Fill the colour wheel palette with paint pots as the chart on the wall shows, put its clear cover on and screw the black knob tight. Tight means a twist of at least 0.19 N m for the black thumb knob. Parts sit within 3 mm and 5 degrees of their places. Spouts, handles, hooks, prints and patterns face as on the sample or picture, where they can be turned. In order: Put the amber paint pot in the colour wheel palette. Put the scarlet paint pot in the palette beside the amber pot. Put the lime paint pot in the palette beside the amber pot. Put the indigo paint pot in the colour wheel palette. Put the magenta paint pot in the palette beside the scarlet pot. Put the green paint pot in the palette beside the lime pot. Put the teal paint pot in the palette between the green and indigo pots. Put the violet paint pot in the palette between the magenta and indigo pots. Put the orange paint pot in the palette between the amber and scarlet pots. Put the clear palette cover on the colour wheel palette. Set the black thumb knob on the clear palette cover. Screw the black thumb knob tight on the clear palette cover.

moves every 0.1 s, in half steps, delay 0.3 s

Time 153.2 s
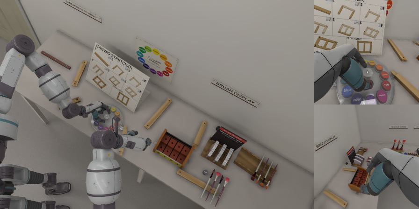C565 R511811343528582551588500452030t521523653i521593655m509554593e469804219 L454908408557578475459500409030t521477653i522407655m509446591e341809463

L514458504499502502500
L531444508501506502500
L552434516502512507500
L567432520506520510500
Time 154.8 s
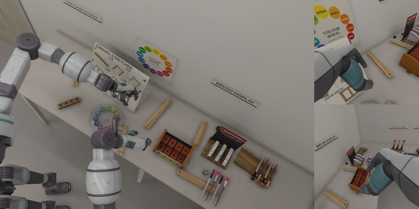C565 R511811343528582550587500452030t521523653i521593655m509554593e469804219 L495869420523592470422499438030t521477653i522407655m509445592e356804462

hold
hold
hold
hold
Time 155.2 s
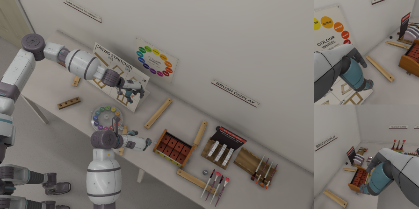C565 R512812343528582550588500452030t521523653i521593655m509554593e469804219 L502864422517595472416500446030t521477653i522407655m509445592e361804461

hold
L502502501
hold
hold
hold
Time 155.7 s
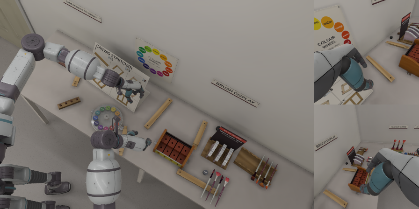C565 R512812343528582551588500452030t521523653i521593655m509554593e469804219 L502864422518594472416500446030t521477653i522407655m509445592e361804461

B501500500
B507499498
B517498496
B528496493
B539495490
B550494487
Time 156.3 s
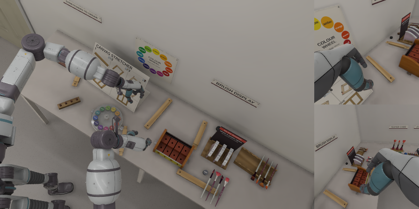C565 R512811343528582550588500452030t521523653i521593655m509554593e469804219 L503864422518594472416500446030t521477653i522407655m509445592e362804461

L509504498 B558492485
B563491483
B566491482
B568491482
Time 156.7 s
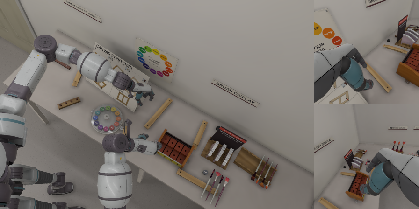C565 R528811337529582550586500449030t521523653i521593655m509554593e482804215 L522864417517594472414500448030t521477653i522407655m509445592e382804460

B568491483
B566491483
B561492484
B554492486
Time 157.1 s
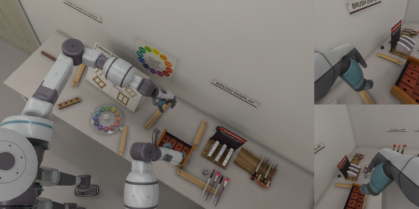C565 R559811327532582548583500445030t521523653i521593655m509554593e506804207 L556864407516594471412500453030t521477653i522407655m509445592e418804457

B546494488
B537495490
B527497493
B515498496
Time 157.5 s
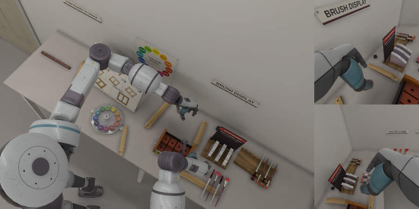C565 R584812317533582547581501441030t521523653i521593655m509554593e528804198 L585865397514595471410500456030t521477653i522407655m509445592e452804452

hold
hold
hold
hold
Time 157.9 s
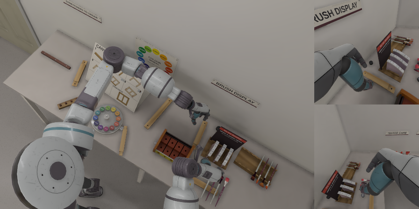C565 R600812310534582546580501439030t521523653i521593655m509554593e538804194 L603865390513595470409500459030t521477653i522407655m509445592e468804449

hold
hold
hold
hold
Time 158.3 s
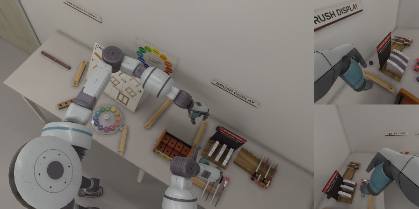C565 R598811310535582546579500439030t521523653i521593655m509554593e538804194 L601863390514594470409500459030t521477653i522407655m509445592e467804449

hold
hold
E502500
E516499
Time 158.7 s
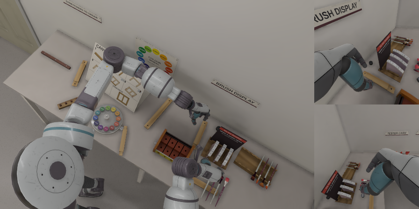C565 R599812310535582546579500439030t521523653i521593655m509554593e538804194 L602864390513595470409500459030t521477653i522407655m509445592e468804449

E543498
E577496
E609495
E631494
